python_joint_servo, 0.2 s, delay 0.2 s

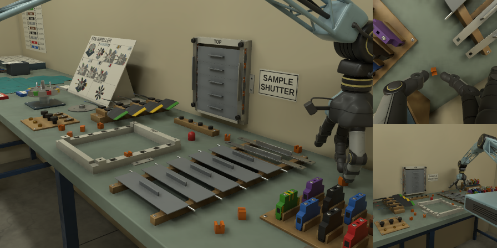R joints 26 62 15 59 -14 60 -68, 891 -289 892, 1 1 -100, 57 82 1, 26, tips 0 -26 175, 30 125 157, 0 23 178, -30 121 160. Torso joints 522. Camera 214 -790 1225, 46 84 -29, 88 -48 0
arm.servo_j([0.457, 1.083, 0.255, 1.029, -0.251, 1.053, -1.179])
arm.gripper.move(0.026)
arm.move_thumb(0.000, -0.026, 0.175)
arm.move_index(0.030, 0.125, 0.157)
arm.move_middle(0.000, 0.023, 0.178)
arm.move_ring(-0.030, 0.121, 0.160)
torso.move(0.522)

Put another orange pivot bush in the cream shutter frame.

arm.servo_j([0.456, 1.101, 0.250, 1.030, -0.251, 1.034, -1.170])
arm.gripper.move(0.014)
arm.move_thumb(0.000, -0.020, 0.176)
arm.move_index(0.030, 0.125, 0.156)
arm.move_middle(0.000, 0.018, 0.178)
arm.move_ring(-0.030, 0.124, 0.157)
